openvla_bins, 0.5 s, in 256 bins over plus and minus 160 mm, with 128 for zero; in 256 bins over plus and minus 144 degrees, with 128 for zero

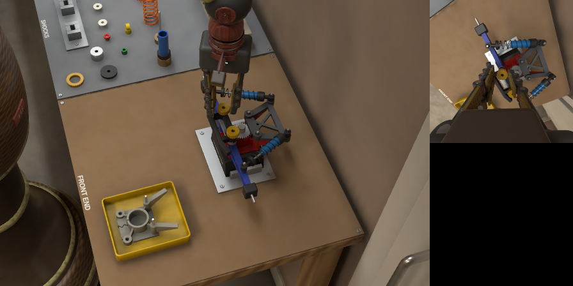R 16 -79 1335, -2 58 81, 99 12 -6, 31. Camera 1191, 2 -58 -82

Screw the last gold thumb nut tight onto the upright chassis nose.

128 128 128 129 98 86 29
